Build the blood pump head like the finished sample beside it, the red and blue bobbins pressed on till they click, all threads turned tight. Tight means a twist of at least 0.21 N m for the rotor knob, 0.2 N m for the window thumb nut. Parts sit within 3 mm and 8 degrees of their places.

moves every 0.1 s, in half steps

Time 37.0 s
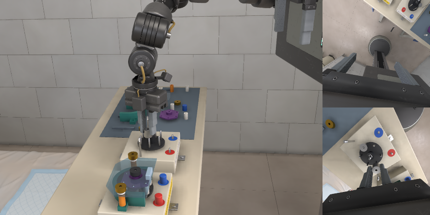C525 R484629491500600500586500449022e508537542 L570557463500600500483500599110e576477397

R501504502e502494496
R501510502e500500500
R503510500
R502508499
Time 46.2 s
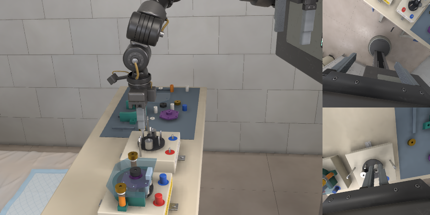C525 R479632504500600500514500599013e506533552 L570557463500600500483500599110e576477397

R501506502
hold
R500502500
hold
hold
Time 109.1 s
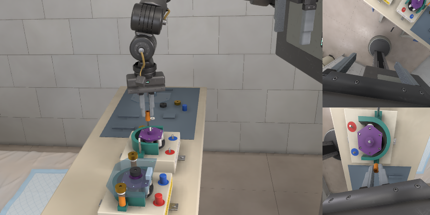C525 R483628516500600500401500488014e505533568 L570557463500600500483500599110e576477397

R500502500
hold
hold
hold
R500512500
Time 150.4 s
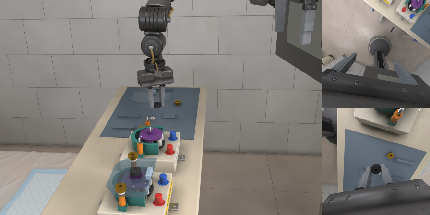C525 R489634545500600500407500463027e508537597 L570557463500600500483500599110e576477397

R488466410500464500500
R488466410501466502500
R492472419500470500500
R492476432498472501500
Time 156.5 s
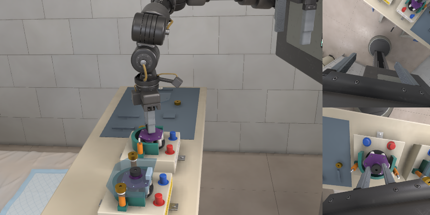C525 R485631499500600500522501403033e505541552 L570557463500600500483500599110e576477397

hold
hold
R502498499
hold
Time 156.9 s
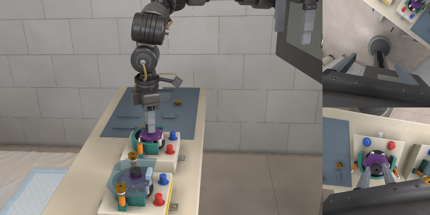C525 R485631499500600500523500403033e505541552 L570557463500600500483500599110e576477397

R502498499
hold
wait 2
R500500500500454500500
R500500500500408500500e503474495
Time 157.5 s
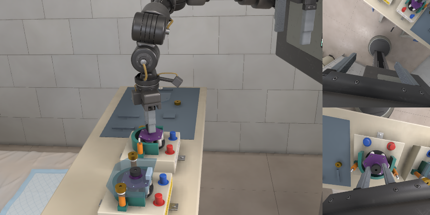C525 R486631498500600500533500406033e506540552 L570557463500600500483500599110e576477397

R500500500500386500500
R503500500500386500500
R500498500500384500500
R500498500500384500500e509466488
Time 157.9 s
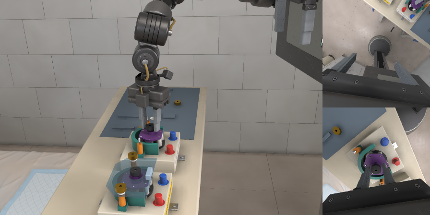C525 R486631498500600500592500462033e507534550 L570557463500600500483500599110e576477397

R500500500500386500500
R501500502500384500500
R500500500500386500500e504488492
R500498500500384500500
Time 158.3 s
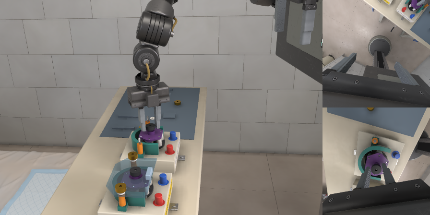C525 R485630498500600500591500542033e508529548 L570557463500600500483500599110e576477397

R500500500500384500500e502496496
R500500500500386500500e498504501
R500500500500386500500e498504501
R500500500500384500500e500500497
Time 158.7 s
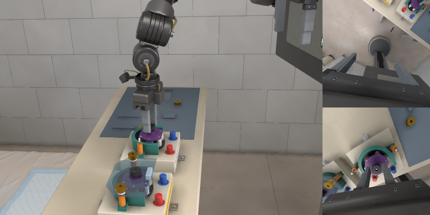C525 R485630498500600500530500596033e508528547 L570557463500600500483500599110e576477397

R501500502501384502500e500502500
R500498500501386502500
R500500500500386500500e500498500
R500500500500386500500e497508502
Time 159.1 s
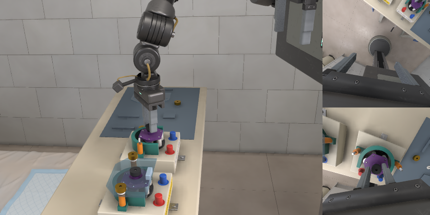C525 R486631498499600500457499591033e509528547 L570557463500600500483500599110e576477397

R500500500500386500500
R500500500502384499500e502498499
R500498500502386499500e498506501
R500500500500386500500
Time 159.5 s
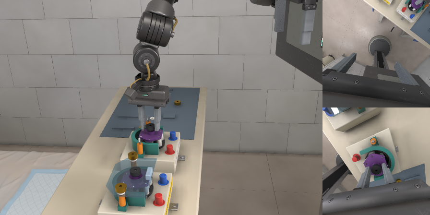C525 R485631498500600500402500520033e508529547 L570557463500600500483500599110e576477397

R501500502500384500500e500498500
R501500502500384500500e498504501
R500500500500386500500e500500500
R500500500500386500500e500498497
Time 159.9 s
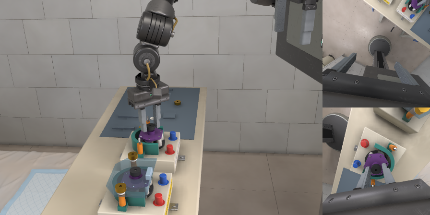C525 R486631499499600500420499440033e508528547 L570557463500600500483500599110e576477397

R500500500502386499500
R500500500502394499500
R500498500500432500500
R502498499500474500500
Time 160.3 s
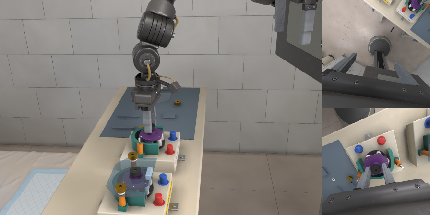C525 R486631498500600500478500403033e510525545 L570557463500600500483500599110e576477397

hold
R500500500500500500467
hold
hold
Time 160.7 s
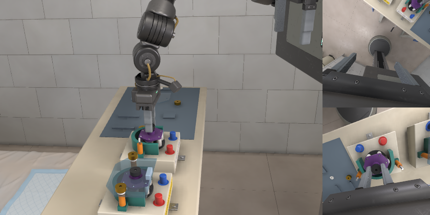C525 R486631499500600500480500402027e510525545 L570557463500600500483500599110e576477397

R500500500
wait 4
R498502501
hold
hold
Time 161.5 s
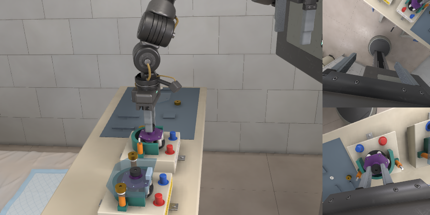C525 R486631499500600500480500402026e510525545 L570557463500600500483500599110e576477397

hold
R498502501498546501500
R498502501498594501500
R498502501498614501500
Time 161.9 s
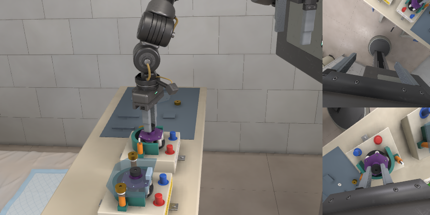C525 R486631499500600501450500413026e509527546 L570557463500600500483500599110e576477397

R498502501498616501500
R498502501498614501500
R498502501498614501500
R498502501498616501500
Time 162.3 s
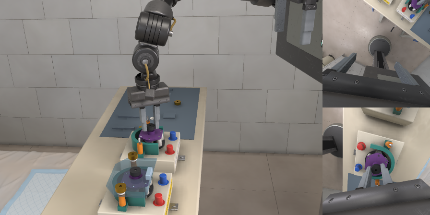C525 R486631499500600500402500478026e507533550 L570557463500600500483500599110e576477397

R498502501498618501500
R498502501500616500500
R498502501500616500500e498514504
R498500501501616502500
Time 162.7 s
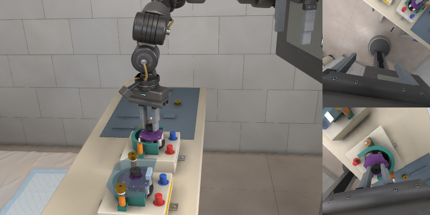C525 R486631499500600500419500559026e506538551 L570557463500600500483500599110e576477397

R498500501501614502500e500500500
R498500501500616500500e500498500
R498500501500616500500e500498500
R498500501501614502500e500500500
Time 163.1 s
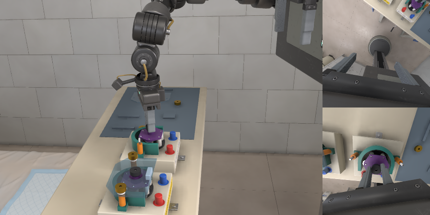C525 R486631499500600500489500599026e506539552 L570557463500600500483500599110e576477397

R498500501501614502500e500500500
R498500501498616501500e500500500
R498500501498616501500e500500500
R498500501500614500500e500498500
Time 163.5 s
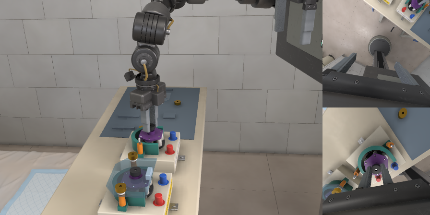C525 R486631499500600500566500575026e506539552 L570557463500600500483500599110e576477397

R498500501500616500500e500500500
R498500501500616503500e500498503
R498500501500616503500e500498500
R498500501500616500500e500498500
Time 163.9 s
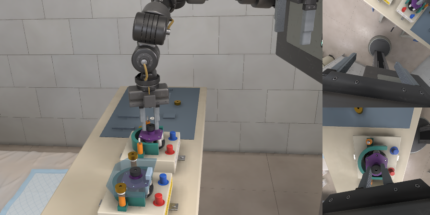C525 R486631499500600500600500501026e506539552 L570557463500600500483500599110e576477397

R498500501500616500500e502494496
R498500501501616502500e500500500
R498500501500614500500e500500500
R498500501500614500500
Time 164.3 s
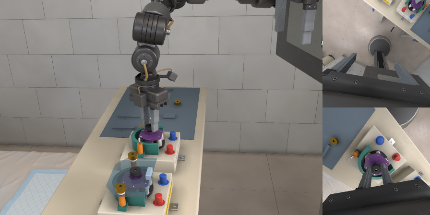C525 R486631499500600500567500426026e506539552 L570557463500600500483500599110e576477397

R498500501501606502510
R498500501501568502507
R498500501500528500500
hold
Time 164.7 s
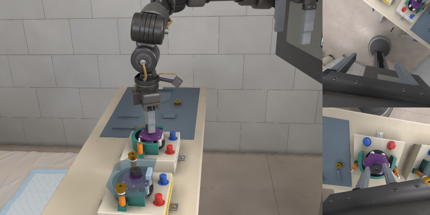C525 R485631499500600500522500402033e505542552 L570557463500600500483500599110e576477397

hold
hold
hold
hold
R500500500500452500500e502484496
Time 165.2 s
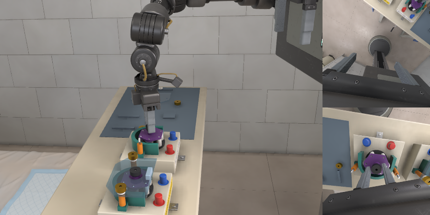C525 R485631499500600500525500403033e505542552 L570557463500600500483500599110e576477397

R500500500500406500500
R502498499500388500500
R502498499500386500500e505470491
R501500502500384500500
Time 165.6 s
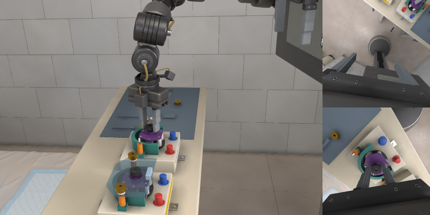C525 R485631498500600500587500452033e506537551 L570557463500600500483500599110e576477397

R498500501500384500500
R500500500500384500500e507472487
R500498500500384500500
R500498500500386500500
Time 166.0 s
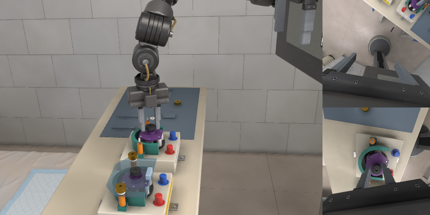C525 R485631499500600500594500533033e508531548 L570557463500600500483500599110e576477397

R501500502500386500500e505484491
R500500500500386500500e502494496
R500500500500384500500e500500500
R500500500500384500500e500500500
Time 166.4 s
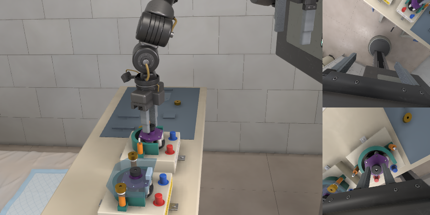C525 R485631499500600500539500592033e508529547 L570557463500600500483500599110e576477397

R501500502500386500500e500500500
R500500500500384500500e500500500
R500500500500386500500e500500500
R500500500500384500500e500500500
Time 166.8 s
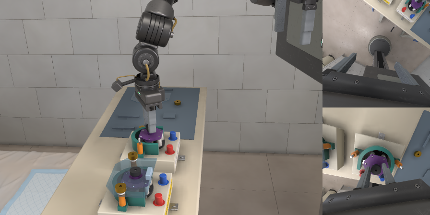C525 R485631499500600500458500591033e508529547 L570557463500600500483500599110e576477397

R500498500500386500500e500498500
R500500500500386500500e500500500
R500500500500384500500e500500500
R501500502500384500500e500500500
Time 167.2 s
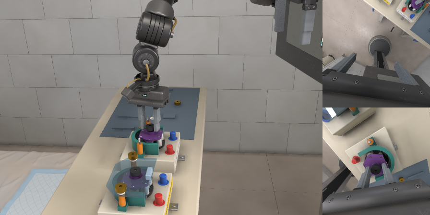C525 R485631499500600500405500530033e508529547 L570557463500600500483500599110e576477397

R500498500500386500500e500498500
R500500500500384500500e500500500
R500500500500386500500e500500500
R500500500500386500500e500500500
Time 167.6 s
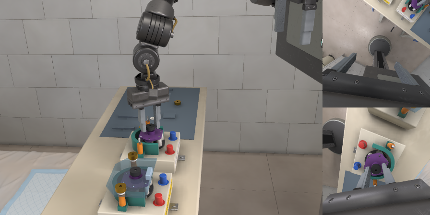C525 R485631499500600500414500449033e508528547 L570557463500600500483500599110e576477397

R500498500500386500500
R500500500500384500500
R500500500500392500500
R503500500500430500500
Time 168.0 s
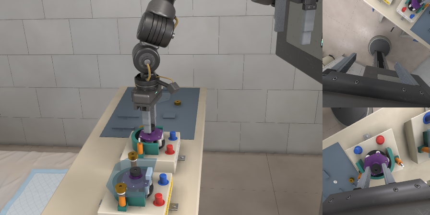C525 R485631499500600500475500403033e510525545 L570557463500600500483500599110e576477397

hold
R500500500500496500500
R498500501500500500467
hold
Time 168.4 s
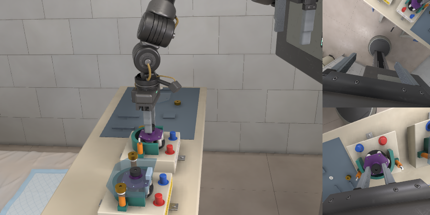C525 R485631499500600500480500402033e510524544 L570557463500600500483500599110e576477397

hold
hold
hold
hold
R500500500500548500500
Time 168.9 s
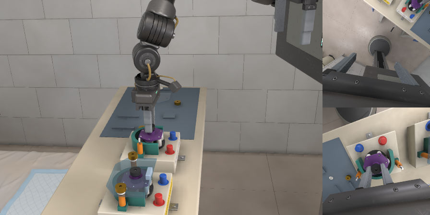C525 R485631499499600500477500403026e510524544 L570557463500600500483500599110e576477397

R500500500500594500500
R500500500500612500500
R500500500500614500500
R500500500500614500500
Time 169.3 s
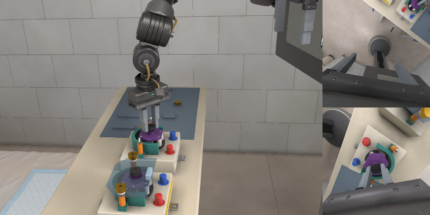C525 R485631499500600500413500450026e508529548 L570557463500600500483500599110e576477397

R500500500500616500500
R500498500498614501500
R499498498498614501500
R499498498498614501500
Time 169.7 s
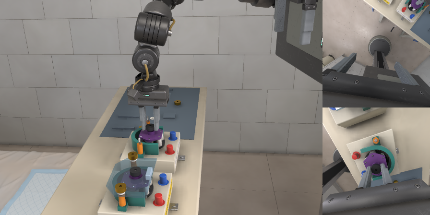C525 R486631499500600501405500531026e506535550 L570557463500600500483500599110e576477397

R499498498498616501500
R499498498498614501500e498512504
R497498500498614501500e500502503
R497498500498614501500e500498500
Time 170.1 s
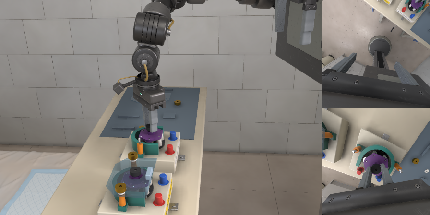C525 R486631499500600500459500591026e506539552 L570557463500600500483500599110e577477397

R497498500498614501500e500500497
R497498500500616500500e500498500
R497498500500616500500e500498500
R496498501500614503500e500498500
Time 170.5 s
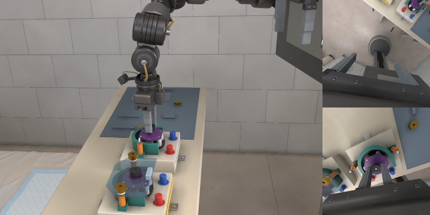C525 R486631498500600500540500592026e506539552 L570557463500600500483500599110e576477397

R497498502500614503500e501492502
R498498501500614500500
R500498500500614500500e500502497
R500498500500616500500e500498497
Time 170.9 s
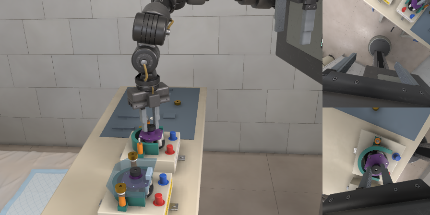C525 R486631499500600500595500532025e506540552 L570557463500600500483500599110e577477397

R500498500500616500500e500494500
R500498500500616500500e500498500
R498498501500614500500e500498503
R498498501500614500500e502492499
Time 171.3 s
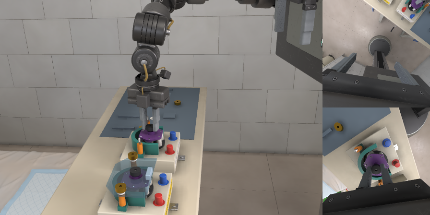C525 R486631499500600500587500451025e506539552 L570557463500600500483500599110e576477397

R498498501498614501500
R498498501498614501500e498510507
R498498501500608500510e500500500
R498498501500570500508
